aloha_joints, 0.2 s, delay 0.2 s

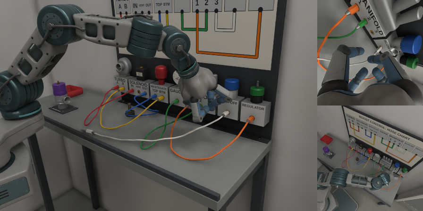R joints -32 87 41 68 -37 43 47, 649 -272 119, 55 -2 -84, 29 -93 21, 37, tips 0 -35 159, 3 0 152, 0 20 124, -21 0 124. Torso joints 556. Base. Camera 63 -770 431, 57 74 -36, 78 -63 -5
[-0.567, 1.525, 0.718, 1.183, -0.646, 0.752, 0.819, 0.23, 0.000, -0.035, 0.159, 0.003, 0.000, 0.152, 0.000, 0.020, 0.124, -0.021, 0.000, 0.124, 0.556, 0.000, 0.000, 0.000]

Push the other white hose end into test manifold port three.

[-0.570, 1.573, 0.614, 1.292, -0.856, 0.935, 0.723, 0.21, 0.000, -0.033, 0.158, 0.002, 0.000, 0.151, 0.000, 0.021, 0.125, -0.020, 0.000, 0.124, 0.556, 0.000, 0.000, 0.000]
